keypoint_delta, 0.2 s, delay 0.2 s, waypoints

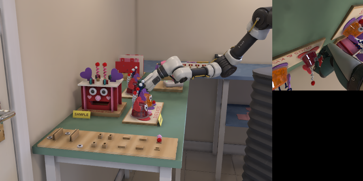R 4 379 1467, -81 20 54, -32 63 -71, 4, tips 18 33 106, 18 60 107, 6 45 63, -10 43 56, -22 42 51. Base. Camera 434, 0 27 96, 100 0 0

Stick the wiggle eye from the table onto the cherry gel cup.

R496500505498503497501497503t500503499i500497499m500500501r500500500l500500501 B500500500
